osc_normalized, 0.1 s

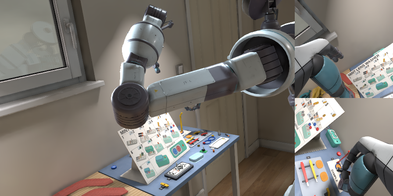R 665 -231 188, 7 -1 -100, 76 64 4, 0, tips 25 43 132, 28 68 135, 9 56 79. L 536 272 560, 0 0 -100, -100 0 0, 119, tips 22 14 152, 30 -130 154, 6 -130 154. Base. Camera -348 1169 740, 69 -69 -24, -72 -68 -14

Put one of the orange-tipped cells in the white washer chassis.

[-0.073, 0.149, -0.021, -0.003, -0.004, -0.046, 1.00, 0.000, 0.000, 0.000, 0.000, 0.000, 0.000, 0.000, 0.000, 0.000, 0.000, 0.000, 0.000, 0.000, 0.000, 0.000, -1.00, 0.000, 0.000, 0.000, 0.000, 0.000, 0.000, 0.000, 0.000, 0.000, 0.000, 0.000, 0.000]
